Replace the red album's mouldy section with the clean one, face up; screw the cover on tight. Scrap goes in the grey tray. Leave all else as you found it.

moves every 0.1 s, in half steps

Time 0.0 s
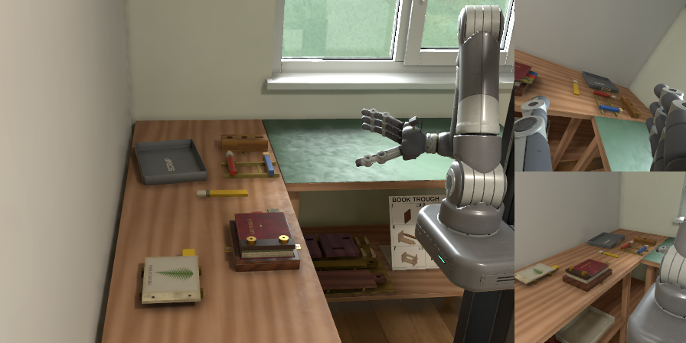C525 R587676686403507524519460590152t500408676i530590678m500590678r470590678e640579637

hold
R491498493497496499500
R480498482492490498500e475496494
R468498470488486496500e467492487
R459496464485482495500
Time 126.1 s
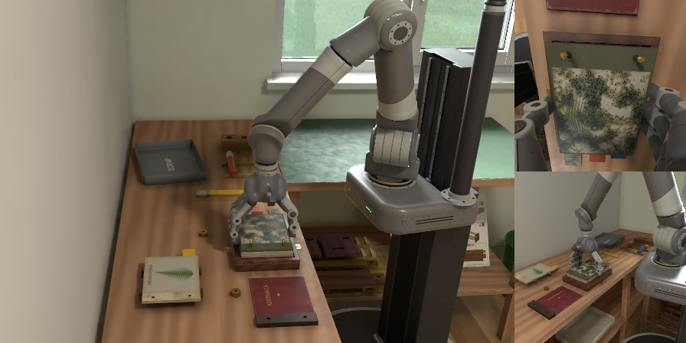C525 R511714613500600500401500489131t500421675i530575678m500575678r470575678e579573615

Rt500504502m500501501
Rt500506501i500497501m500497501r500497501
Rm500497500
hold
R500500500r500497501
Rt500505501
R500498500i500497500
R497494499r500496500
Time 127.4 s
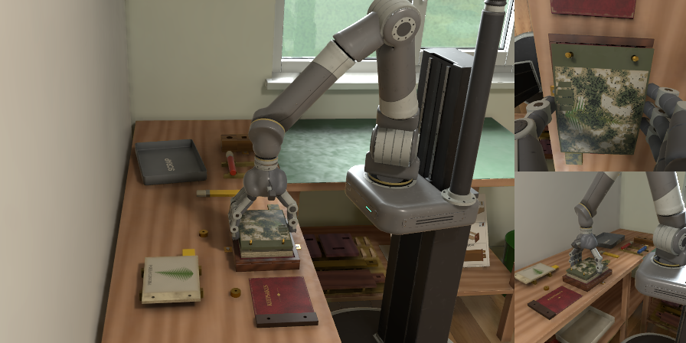C525 R511710613500600500401500488131t500422676i530576678m500576678r470575678e581572618

R500482500
R500480500
R498476501
R499480503
R499490503t500506501i500498500m500497500
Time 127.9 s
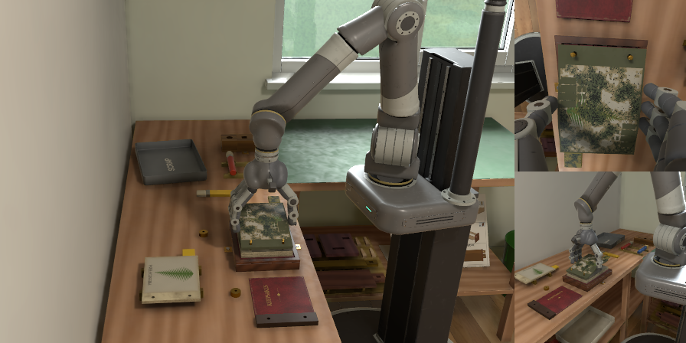C525 R511705613500600500401500488130t500422676i530574679m500576678r470575678e584570623

Rr500496501
hold
Rt500506501r500495501
R500502500t500503500m500499500r500498500
R500508500t500499500m500500501r500500499
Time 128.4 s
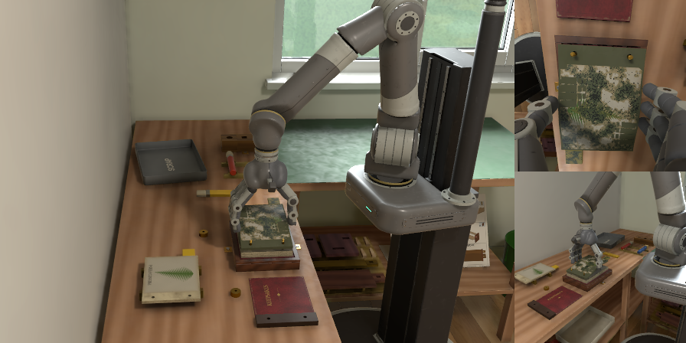C525 R511705613500600500401500488129t500423676i530573678m500575678r470575678e584570622

R499512498t500498500i500502500m500502500r500502500e496506481
R501514497t500497500i500504500m500503500r500503500
R502514499t500494500i500509500m500506500r500506501
R501514502
R500510500
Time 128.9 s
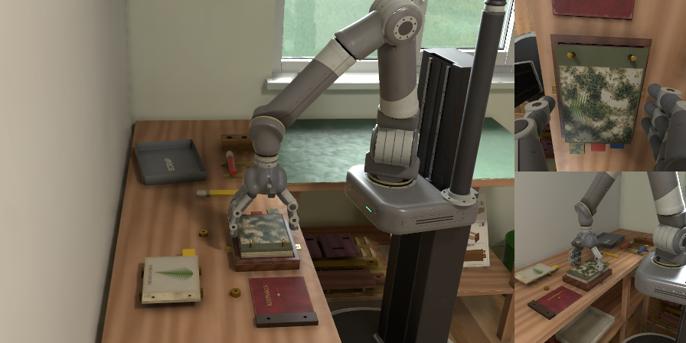C525 R511709613500600500401500489141t500417676i530581678m500581678r470582678e582572619

R502504499m500501500
hold
hold
hold
R499510498
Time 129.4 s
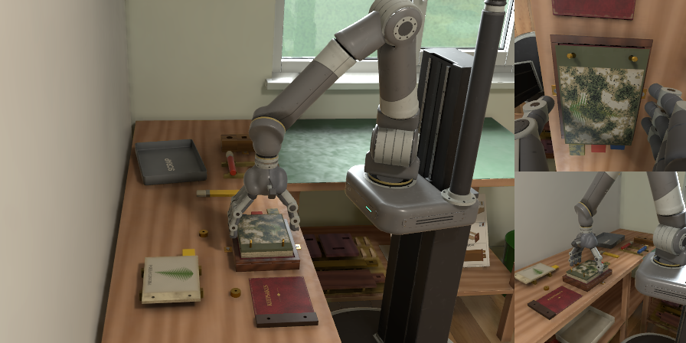C525 R511709613500600500401500489143t500416676i530582678m500582678r470582678e582572618

R497520499500498500500
R497522499
R500516500
R501508502
hold
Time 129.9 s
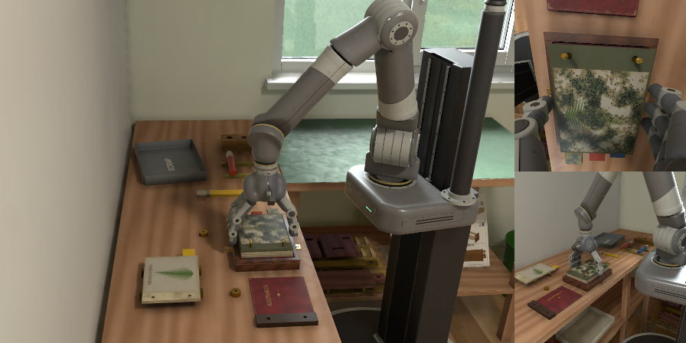C525 R510713612500600500401500488143t500416676i530582678m500582678r470582678e579573615

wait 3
Rt500505500i500497500m500497500r500497500
Rt500512500i500489500m500489500r500489500
Rt500512500i500489500m500489500r500489500
Rt500501500i500502500m500502500r500502500
Rt500501501i500503500m500503500r500504500
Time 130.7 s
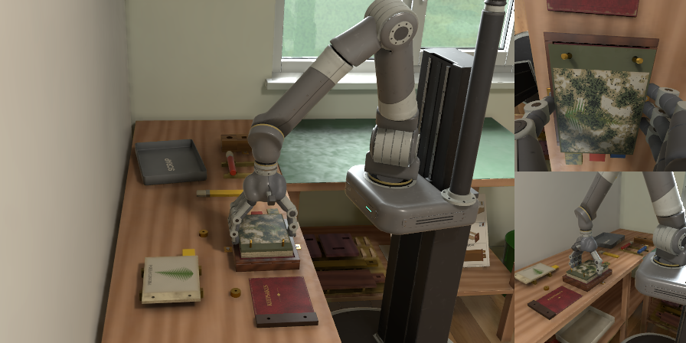C525 R510714612500600500401500488133t500421676i530577678m500577678r470577678e579573615

Rt500503502i500502501m500502501r500502501
Ri500499501m500499501r500499501
Rt500506501i500496500m500496500r500496500
Rr500496500
hold
hold
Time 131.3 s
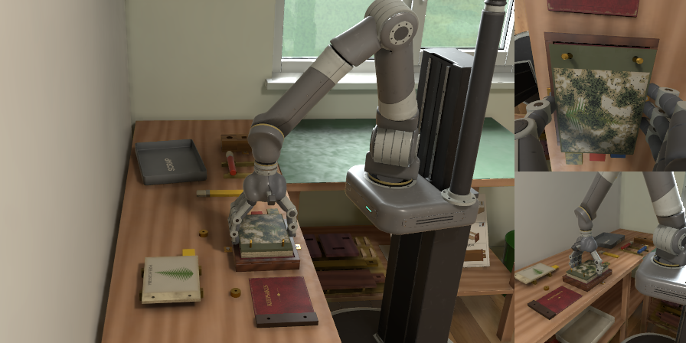C525 R511713612500600500401500488131t500422676i530576678m500576678r470576678e579573615

R500498500t500506501
R500494500
R500492500i500498501m500498501
R500492500
R500492500
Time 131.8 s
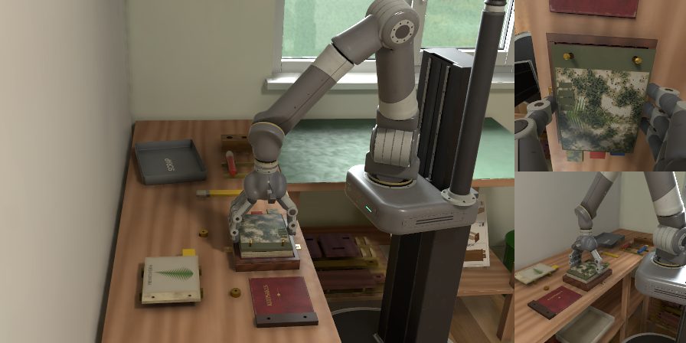C525 R511712612500600500401500488130t500422677i530576678m500576678r470576678e580573616

R500490500
hold
hold
hold
R500498500499500498500
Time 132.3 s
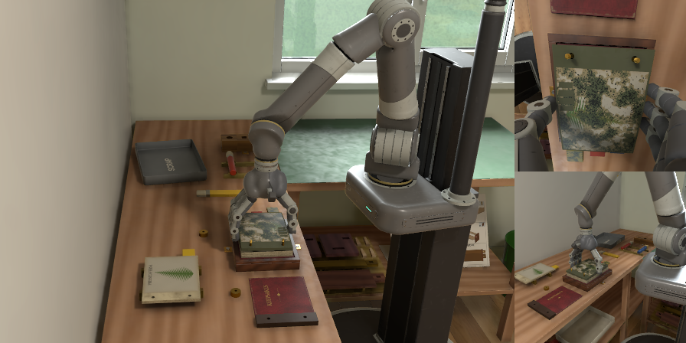C525 R511711612500600500401500488131t500422676i530576679m500576678r470576678e581572617

R500496500497500499500
R499496503496500500500
R499496503495502499500
R500498500496502498500
R500498500496500498500
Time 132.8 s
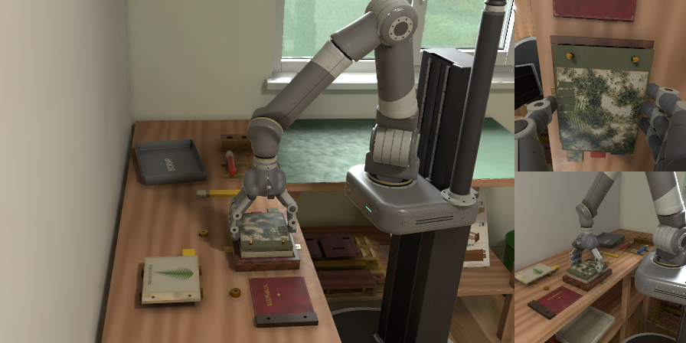C525 R511710612501600496401501488131t500422676i530576679m500576678r470576678e580572619

R501496502497500499500
hold
R500500500
hold
R500498500
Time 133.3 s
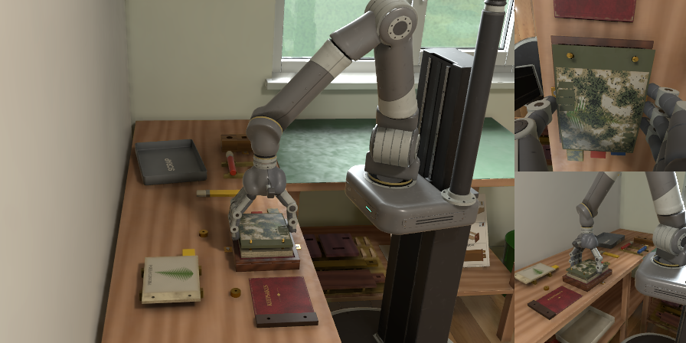C525 R511710613502600495401501488131t500422676i530576679m500576678r470576678e580572619

R500492500
R500488500
R501486502
R501484502
R500484500
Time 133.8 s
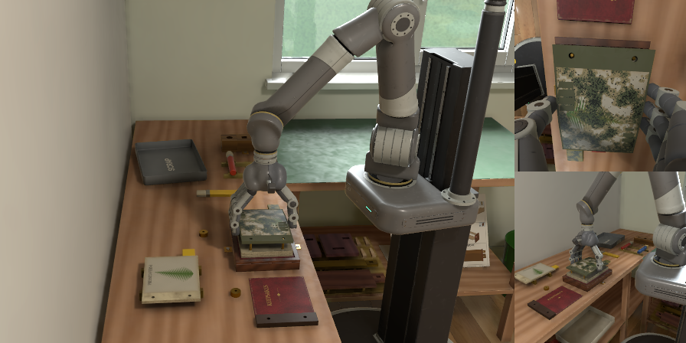C525 R511707613501600495401501488131t500422676i530576679m500576678r470576678e582571622

R499482498
R500478500
R501478502
R500486500
hold
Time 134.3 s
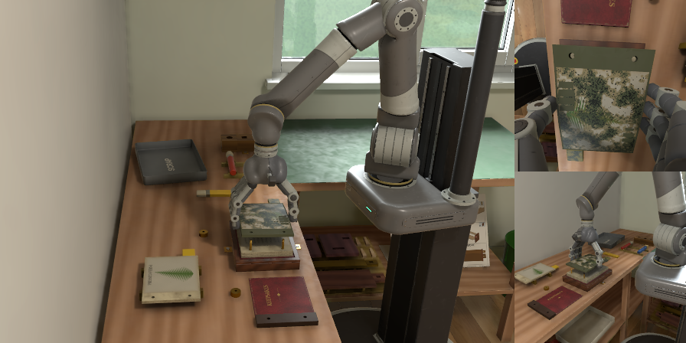C525 R511702613501600495401501488131t500422676i530576679m500576678r470576678e584569626

hold
hold
R490496518
R478494537
R465492554500498500500
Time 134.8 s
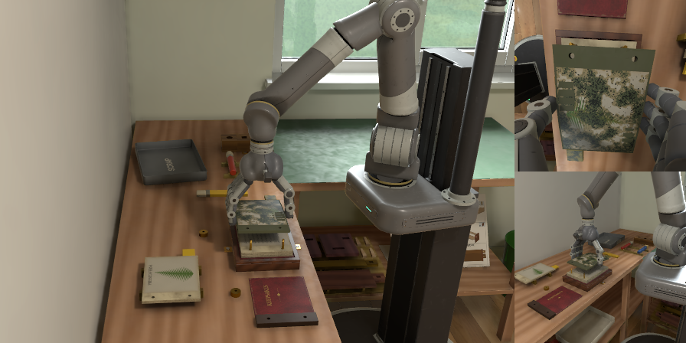C525 R508702618502600495401501488131t500422676i530576679m500576678r470576678e583569626

R458490565e473508490
R454490575500498500500e468512489
R451492578501496502500e460512491
R449496582e453514491
R447498583503498501500
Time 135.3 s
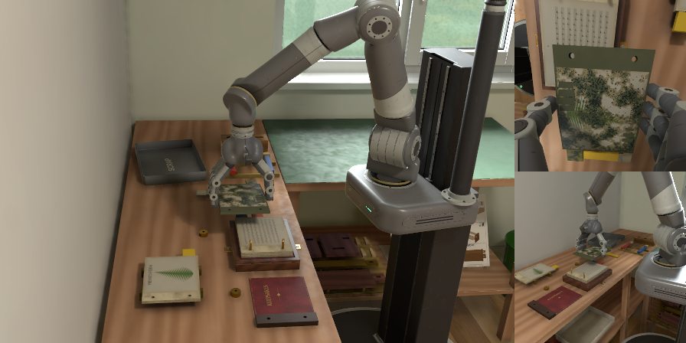C525 R494700639501600495401501485131t500422676i530576679m500576678r470576678e572572624

R446498584503498501500
R445498587503496501500
R446500589
R445500587501498502500
R447498586502498503500
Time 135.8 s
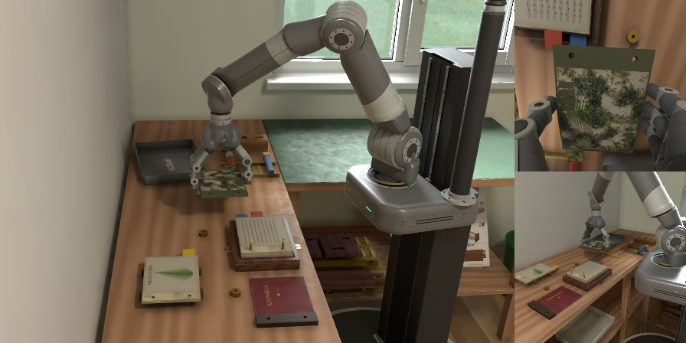C525 R478700663502600496402501482131t500422676i530576679m500576678r470576678e554579626

R447498586502498503500e440532520
R447498586501496502500
R445500587
R445498587501498502500
R447498586504496502500
